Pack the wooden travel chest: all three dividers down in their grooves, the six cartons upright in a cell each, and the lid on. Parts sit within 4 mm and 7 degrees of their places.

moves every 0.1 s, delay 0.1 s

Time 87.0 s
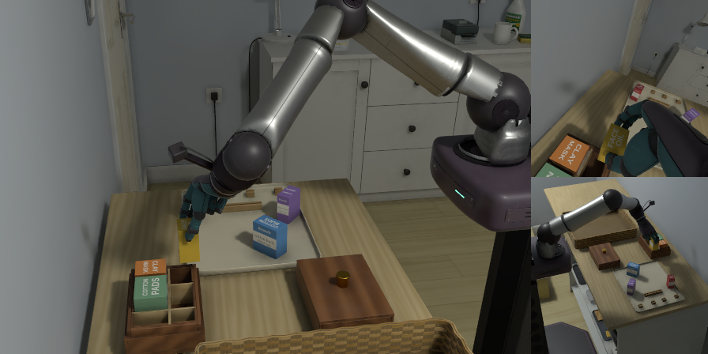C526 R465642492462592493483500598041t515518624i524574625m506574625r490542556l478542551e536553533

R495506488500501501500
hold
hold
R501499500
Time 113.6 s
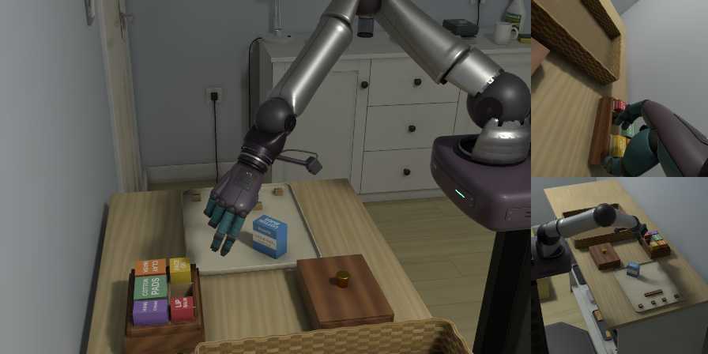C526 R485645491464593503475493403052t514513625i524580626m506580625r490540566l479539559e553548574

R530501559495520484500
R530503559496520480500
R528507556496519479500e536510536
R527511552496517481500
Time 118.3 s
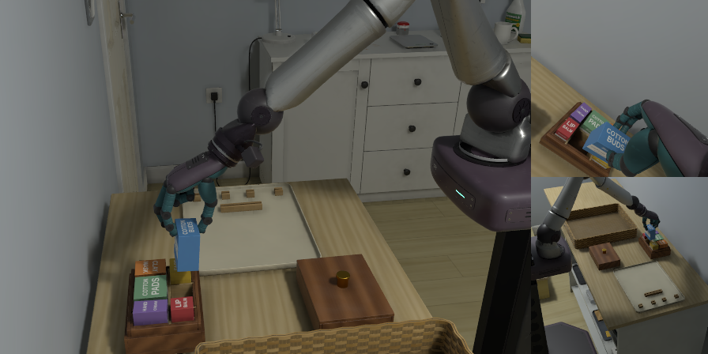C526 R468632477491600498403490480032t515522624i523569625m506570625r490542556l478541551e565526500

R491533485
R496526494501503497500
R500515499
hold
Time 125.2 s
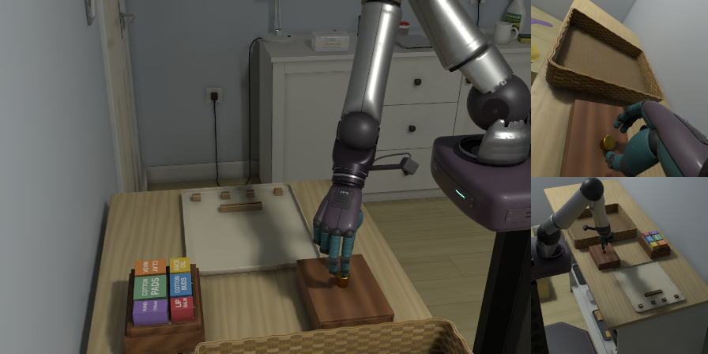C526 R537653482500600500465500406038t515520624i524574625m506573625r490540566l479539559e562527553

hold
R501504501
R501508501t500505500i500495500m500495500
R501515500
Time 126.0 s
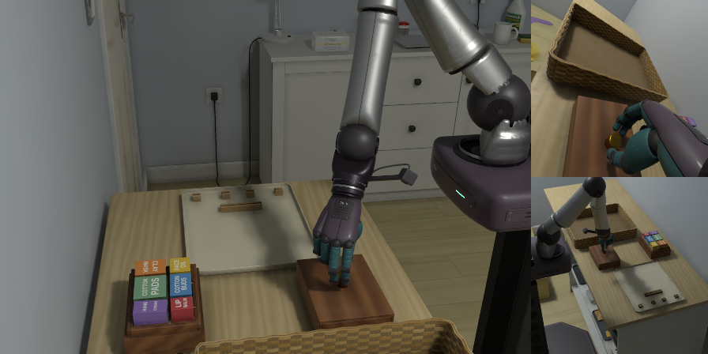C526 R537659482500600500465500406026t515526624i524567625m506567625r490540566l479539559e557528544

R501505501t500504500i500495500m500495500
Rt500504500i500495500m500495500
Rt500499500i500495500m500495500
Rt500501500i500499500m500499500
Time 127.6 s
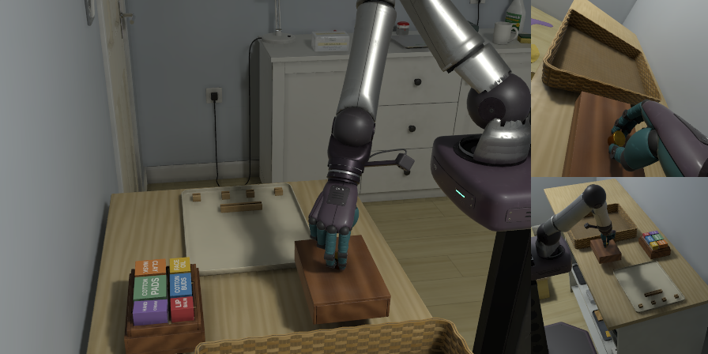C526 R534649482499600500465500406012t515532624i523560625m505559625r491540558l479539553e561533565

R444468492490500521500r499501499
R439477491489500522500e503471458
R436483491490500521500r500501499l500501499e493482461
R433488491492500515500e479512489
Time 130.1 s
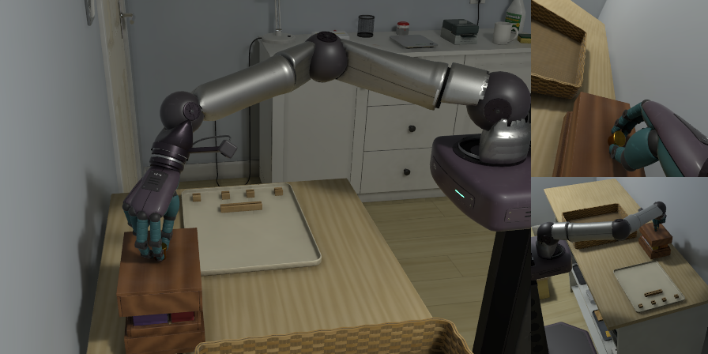C526 R457639471496600496464495407012t515532624i523560625m505559625r490543556l478541551e532579557

hold
hold
R501500500
R501503500
R502505500
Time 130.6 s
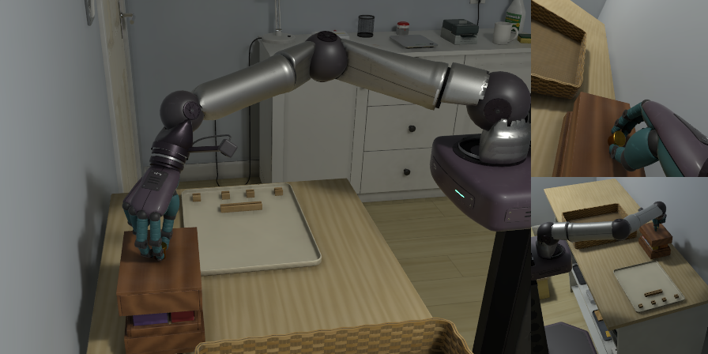C526 R457639471496600496464495407012t515532624i523560625m505559625r490543556l478541551e532579558

R502506501
R502506501
R501506501
R501506501501499499500
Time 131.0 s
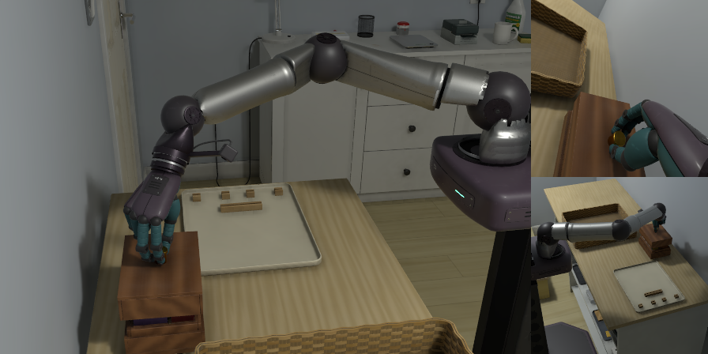C526 R457641471496600496464495407012t515532624i523560625m505559625r490543556l478541551e532580558

R501506501
R501506500
R501506500
R501506501
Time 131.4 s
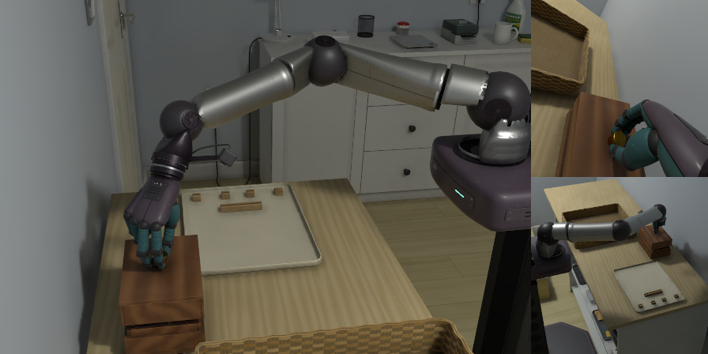C526 R457644471497600497465496406012t515532624i523560625m505559625r490543556l478541551e531581557

R501506501
R501506501e499508500
R501506500
R501505500
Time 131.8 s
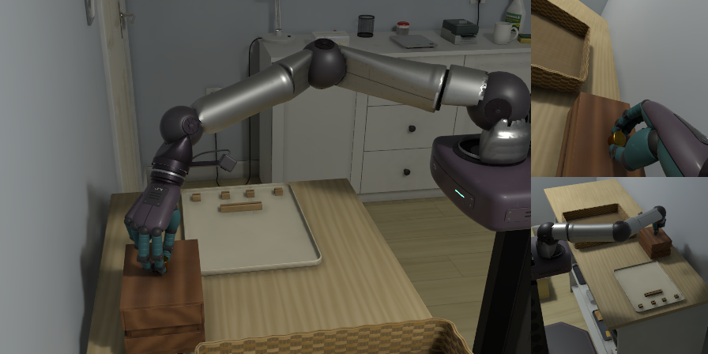C526 R457646471497600497465496406012t515532624i523560625m505559625r490543556l478541551e531583557

R501506501
R501506501
R501507501t500515495m500493497
R501506500t500507498i499496499m500497499
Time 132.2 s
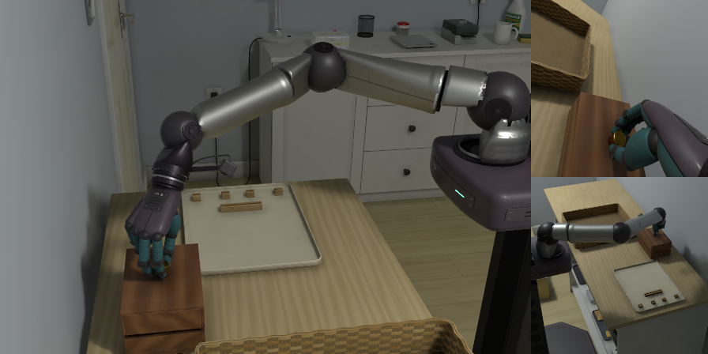C526 R457649471497600497465496406012t515532624i523560625m505559625r490543556l478541551e531584557

R501505500t500499500i500501500m500501500
Rt500498500i500503500m500503500
Rt500496500i500504500m500504500
Rt500492500i500509500m500510500r500499502l500499501
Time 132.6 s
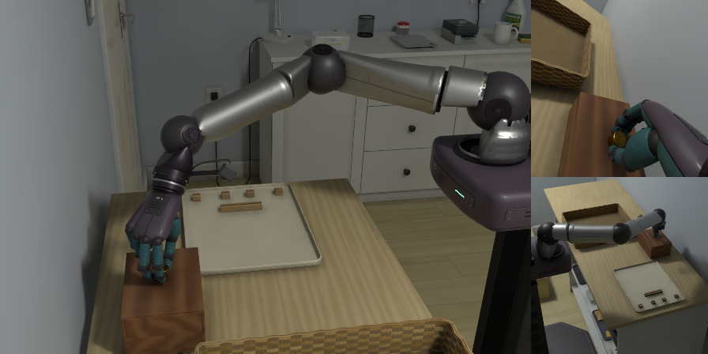C526 R457650471497600497465496406017t514530624i524563625m505562625r490543556l478541551e531585557

Ri500507500m501508500r500498506l501498505
Rt501496500r500498504l500499504
Rr501497504l501499506
R501498500r501498504
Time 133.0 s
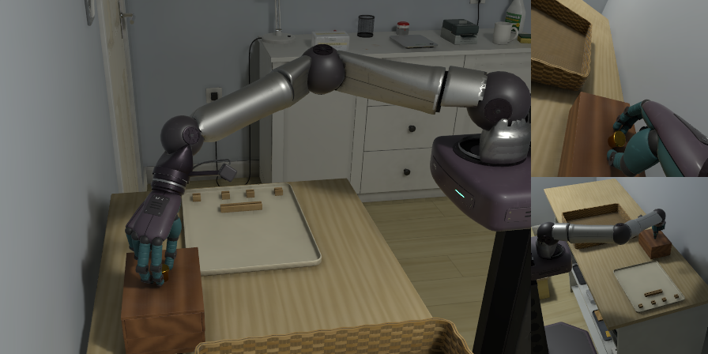C526 R457651471497600497465496406032t515523624i523570625m506570625r490541560l478540555e531585557

R501493500l501499504
R503485501r500500502l500500502
R508473503499500502500r499500502
R516463507498500505500
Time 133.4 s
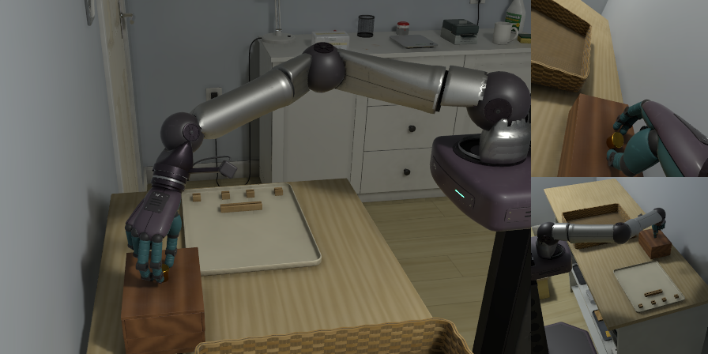C526 R457648471497600497465496406032t515523624i523570625m506570625r491539564l479539559e531584557

R530460512497501510500r500501501e522469539
R544463517496501514500r500501501
R555469520495502517500
R559473521494502518500
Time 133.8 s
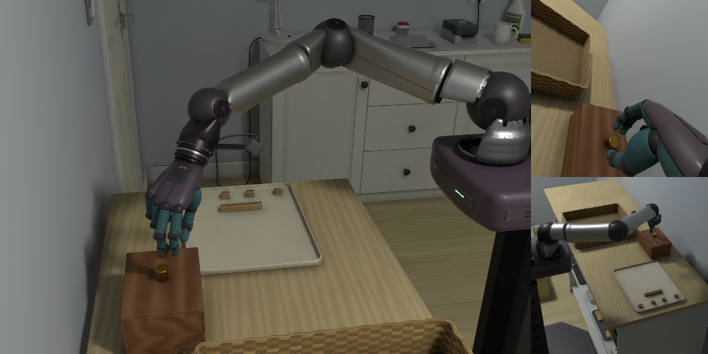C526 R466636475485599494465489407032t515523624i523570625m506570625r490540566l478539559e537575567

R558478520494502517500
R552482517494502515500
R541488512496501511500
R529492508497501507500
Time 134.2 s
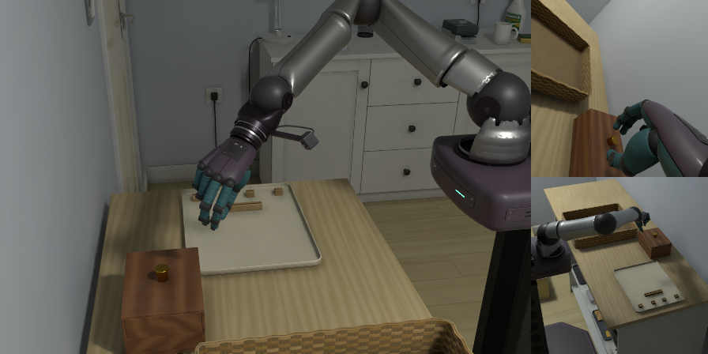C526 R482628481466593489465476409032t515523624i523570625m506570625r490540566l478539559e553555580

hold
R508498502
hold
hold
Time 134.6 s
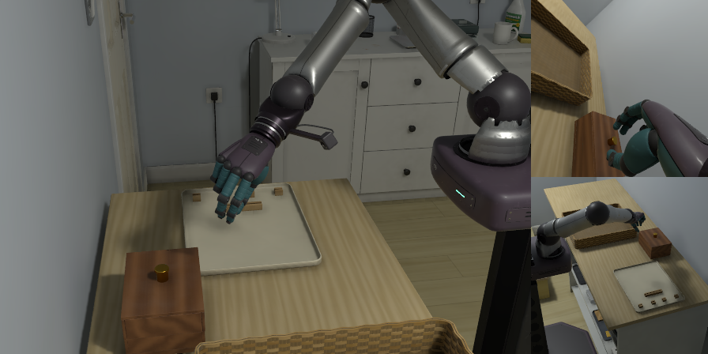C526 R487627482462592487466473410032t515523624i523570625m506570625r490540566l478539559e560543577

hold
hold
hold
hold
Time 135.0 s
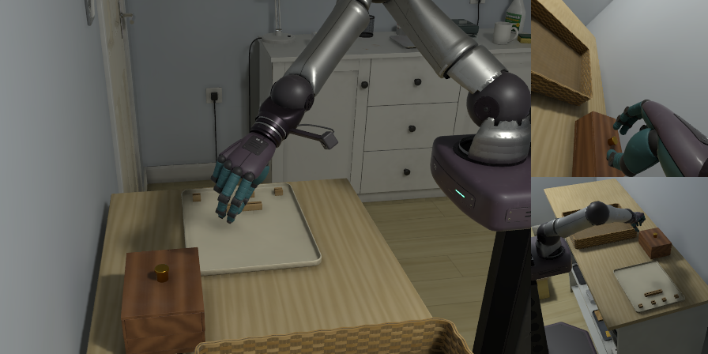C526 R488627482462592487466473410032t515523624i523570625m506570625r490540566l478539559e560543577

R501500500
hold
hold
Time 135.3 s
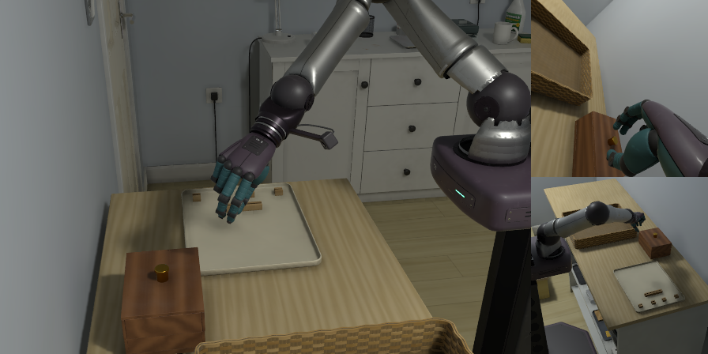C526 R488627482462592487466473410032t515523624i523570625m506570625r490540566l478539559e560543577

hold
hold
hold
hold
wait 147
done
